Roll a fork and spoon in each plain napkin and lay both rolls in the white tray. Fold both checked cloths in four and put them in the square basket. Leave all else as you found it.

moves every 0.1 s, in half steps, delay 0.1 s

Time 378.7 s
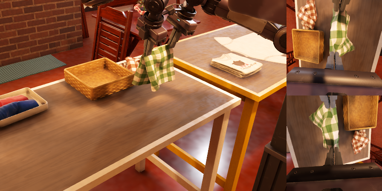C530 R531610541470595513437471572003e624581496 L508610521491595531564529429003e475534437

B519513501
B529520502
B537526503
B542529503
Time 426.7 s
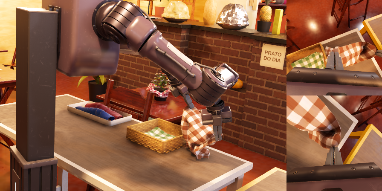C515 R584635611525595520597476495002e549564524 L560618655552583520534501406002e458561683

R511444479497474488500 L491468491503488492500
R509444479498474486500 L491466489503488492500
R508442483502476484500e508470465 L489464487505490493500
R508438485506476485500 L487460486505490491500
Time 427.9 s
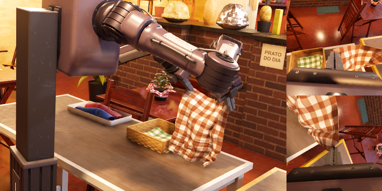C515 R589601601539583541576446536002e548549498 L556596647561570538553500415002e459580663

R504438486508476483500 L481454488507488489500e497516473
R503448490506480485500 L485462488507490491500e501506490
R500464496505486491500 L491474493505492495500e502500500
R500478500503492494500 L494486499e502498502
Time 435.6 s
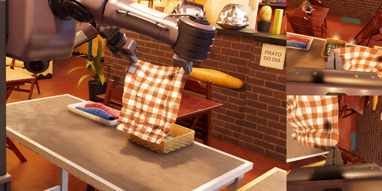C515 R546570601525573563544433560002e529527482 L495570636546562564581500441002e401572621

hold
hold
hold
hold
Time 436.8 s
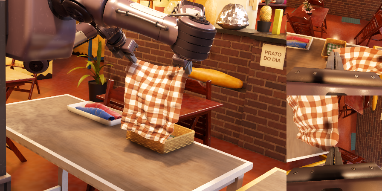C515 R546569601525573563544433560002e529527482 L495569636546562564581500441002e401572621

hold
hold
hold
hold
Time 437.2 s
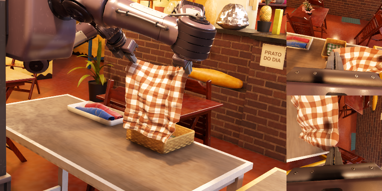C515 R546569601525573563544433560002e529527482 L495569636546561564581500441002e401572621

hold
hold
hold
hold
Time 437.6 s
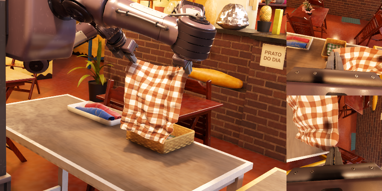C515 R546569601525573563544433560002e529527482 L495569636546562564581500441002e401572621

hold
hold
hold
hold
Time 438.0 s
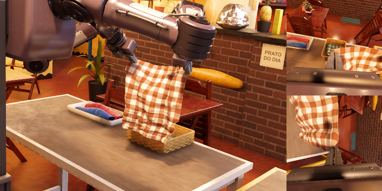C515 R546569601525573563544433560002e529527482 L495569636546561564581500441002e401572621

hold
hold
hold
hold
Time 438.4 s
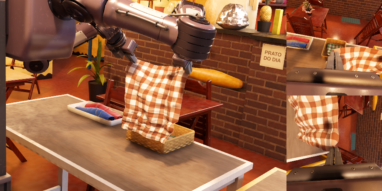C515 R546569601525573563544433560002e529527482 L495569636546561564581500441002e401572621

hold
hold
hold
hold
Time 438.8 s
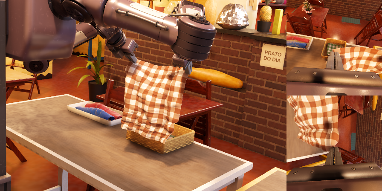C515 R546569601525573563544433560002e529527482 L495569636546561564581500441002e401572621

hold
hold
hold
hold
hold
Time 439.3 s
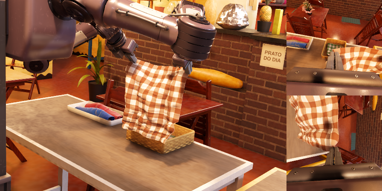C515 R546569601525573563544433560002e529527482 L495569636546561564581500441002e401572621

hold
hold
R489500507500502498500 L493500511500502500500e489490523
R482504514502504498500 L489504525500504500500e473482543
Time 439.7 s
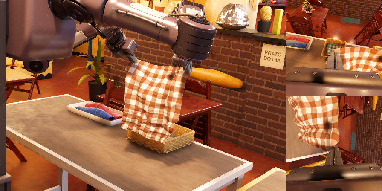C515 R546569601525573563544433560002e529527482 L495569636547562564581500441002e401572621

R475508523502508498500 L483508538500508498500e461472560
R470510529500510498500 L482510548500510498500e453460571
R470510531502510498500 L482510552500510498500e451446579
R470512529502508498500 L482510550500510498500
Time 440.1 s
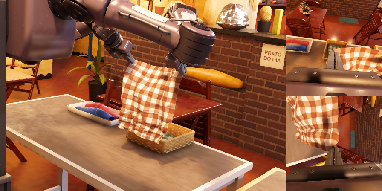C515 R541571606530572563547432556002e530530487 L493572645551561561577500436002e393566632

R470516529502508498500 L481514544
R474518529502506498500 L479518542500502498500
R474524531502504498500 L475524541502498498500
R474528533 L473528541502494498500
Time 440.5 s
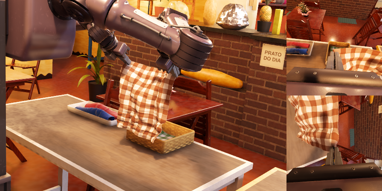C515 R535576613534571562549431553002e530535495 L489576656553560560575500434002e381551648

R474532533500500498500 L473530537502492498500
R476530531 L474530535502490498500
R481524524502500498500 L479524528502492498500
R488514515 L484516518502496498500
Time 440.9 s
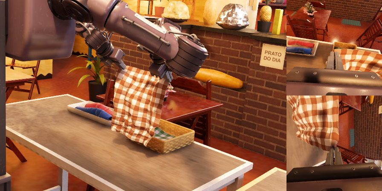C515 R530583621535570562548430552002e529541502 L484583664550558564579500439002e373541653

R493506505 Le499482508
R496500500 L496500498
hold
R498498498 L498500498500498500500
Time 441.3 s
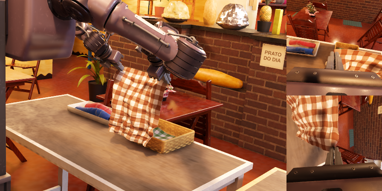C515 R529584622535570563548429552002e528543504 L482584666550557565580500439002e372537655

hold
hold
hold
hold
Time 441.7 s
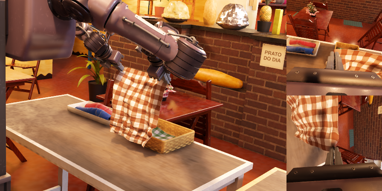C515 R529584622535570563548429552002e528543504 L482584666549557566580500440002e372538655

hold
hold
hold
hold
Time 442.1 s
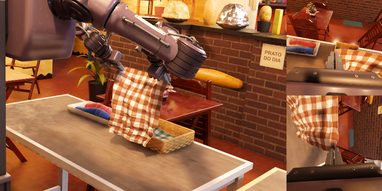C515 R529584622535570563548429552002e528543504 L482584666549557566580500440002e372538655

hold
hold
hold
hold
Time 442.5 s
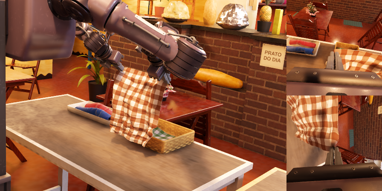C515 R529584622535570563548429552002e528543504 L482584666549557566580500440002e372538655

hold
Le495514493
Le488532484
L498498498e484538482
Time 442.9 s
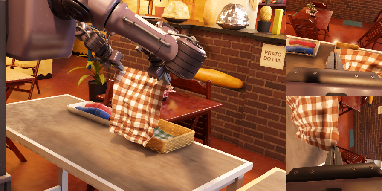C515 R529584622535570563548429552002e528542504 L482584666549558566580500440002e371539654

Le486538480
Le488536479
Le491536477
Le493534477
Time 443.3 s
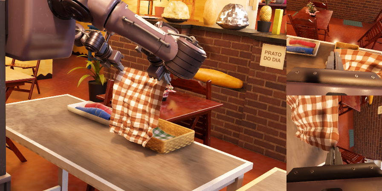C515 R529584622535570563548429552002e528542504 L482584666549558565580500440002e367547649

Le495534477
Le497534475
Le501534474
Le503532474
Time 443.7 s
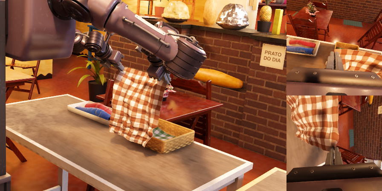C515 R529584622535570563548429552002e528543504 L482584666549558565580500440002e366555644

Le505532472
Le508534469
Le510536465
Le512536463
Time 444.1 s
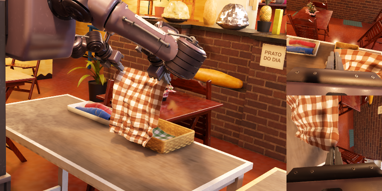C515 R529584622535570563548429552002e528542504 L482584666549558565580500440002e366562638

Le515536461
Le520548446
Le529566421
Le538582396
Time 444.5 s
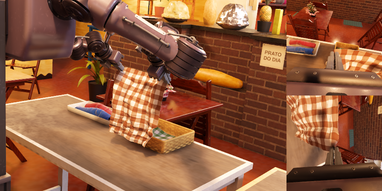C515 R529584622535570563548429552002e528542504 L482584666549557566580500440002e367564635

Le534556415
Le538546418
Le537538422
L498498502e547540405
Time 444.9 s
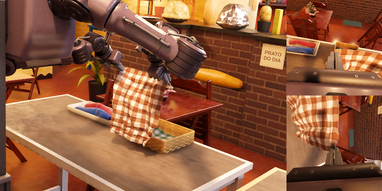C515 R530584622535570563548429552002e528542504 L482584666549557566580500440002e372576619

Le545530411
R496502496 L496504496e529516439
R495508495 L493510493e508508467
R491518493 L489516493e494504483
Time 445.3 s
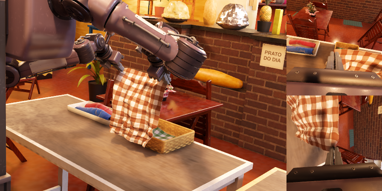C515 R529585622535570563548429552002e528542504 L482585666549557566580500440002e380583601

R487524490 L487524490e486504484
R483524488 L485524488
R482520484 L482522482
R478520477 L478520477
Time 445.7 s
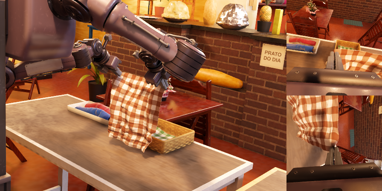C515 R527590620535570563548429552002e527543501 L480590664549557566580500440002e377584598

R475518473 L475520473
R473518473 L475516473
R473516473 L475516475
R475516473 L473518475
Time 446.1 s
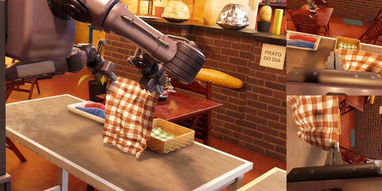C515 R522595614535570563548429552002e526544496 L475594658549557566580500440002e371584594

R475518473 L473518473
R473520475 L473520473
R473524473 L473524473
R471528470 L471528470
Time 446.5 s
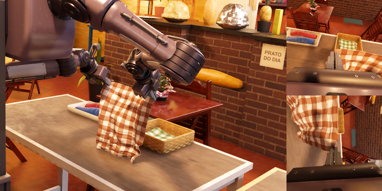C515 R517599608535570563548429552002e525543491 L469599652549557566580500440002e364583590

R469532468 L471534468
R469534468502500498500 L469536468502500498500
R469538468 L469538468
R469538468502500498500 L469538468
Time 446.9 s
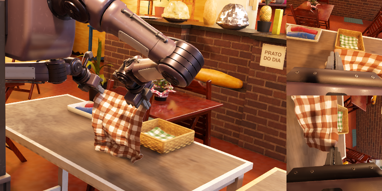C515 R511606602535569563548429552002e524543487 L464606646549557566580500440002e355581586

R469536470 L469538470500500498500
R469536470502500498500e496510502 L469538470
R469538470 L469538468502500500500
R471538468 L469538468
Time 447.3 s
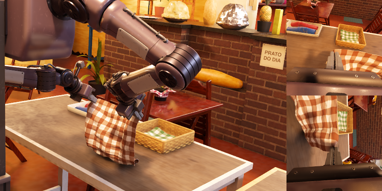C515 R504615595535568564547428551002e523545486 L457615639550556566580500440002e347578583

R469536468502500498500 L469538468502500498500
R469538468 L469540468
R471538468 L469538468
R471538470502500498500 L471540470
